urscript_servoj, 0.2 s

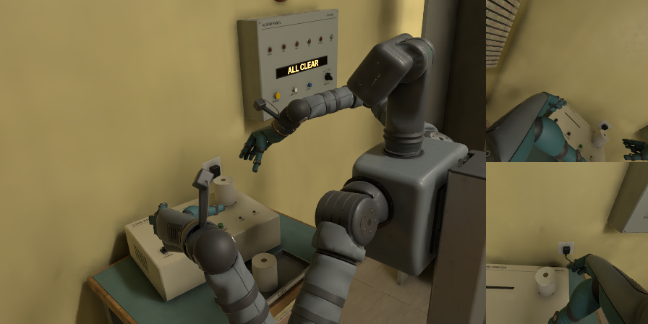R joints 113 30 -97 109 -115 74 -59, 507 -4 253, 23 46 -86, 90 -44 0, 96, tips 15 -9 124, 21 101 126, 4 103 125, -12 103 121, -28 104 102. L joints -11 42 79 128 98 -88 67, 312 347 321, 55 -79 -28, -81 -58 4, 96, tips 15 12 123, 21 -106 124, 4 -106 125, -13 -107 122, -28 -104 102. Torso joints 740. Camera -258 718 696, 68 -62 -39, -69 -72 -8
servoj([1.9786, 0.5304, -1.6961, 1.9000, -2.0011, 1.2848, -1.0222]) # right
rq_move(0) # right
set_thumb([0.015, -0.009, 0.124]) # right
set_index([0.021, 0.101, 0.126]) # right
set_middle([0.004, 0.103, 0.125]) # right
set_ring([-0.012, 0.103, 0.121]) # right
set_little([-0.028, 0.104, 0.102]) # right
servoj([-0.1834, 0.7287, 1.3742, 2.2311, 1.7182, -1.5416, 1.1665]) # left
rq_move(0) # left
set_thumb([0.015, 0.012, 0.123]) # left
set_index([0.021, -0.106, 0.124]) # left
set_middle([0.004, -0.106, 0.125]) # left
set_ring([-0.013, -0.107, 0.122]) # left
set_little([-0.028, -0.104, 0.102]) # left
set_torso([0.740])

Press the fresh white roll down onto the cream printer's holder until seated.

servoj([1.9952, 0.5623, -1.6867, 1.9562, -1.9831, 1.3075, -1.0095]) # right
set_thumb([0.016, -0.009, 0.124]) # right
set_index([0.021, 0.103, 0.126]) # right
set_ring([-0.012, 0.102, 0.121]) # right
set_little([-0.028, 0.103, 0.103]) # right
servoj([-0.1841, 0.7281, 1.3722, 2.2297, 1.7160, -1.5404, 1.1653]) # left
